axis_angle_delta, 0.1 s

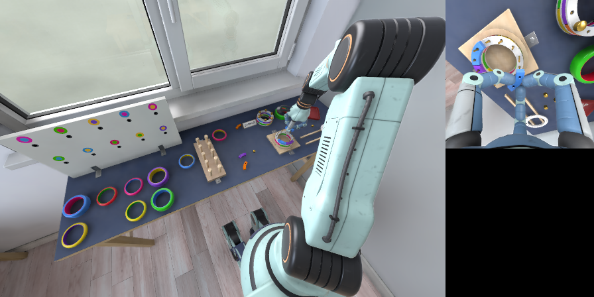R 380 -333 64, 1 1 -100, 50 -87 0, 12, tips 0 -17 133, 10 7 131, -10 7 131. Base. Camera 44 183 640, 51 -22 -83, -39 -92 0

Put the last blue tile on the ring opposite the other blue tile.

position: 0.0 -0.1 -0.3; rotation: -0.22 -0.92 0.31 3.2; gripper: 0.0; thumb: 0.0 0.7 -0.5; index: 0.2 -0.5 0.0; middle: 0.1 -0.5 -0.2
base: 0.0 0.0 0.0
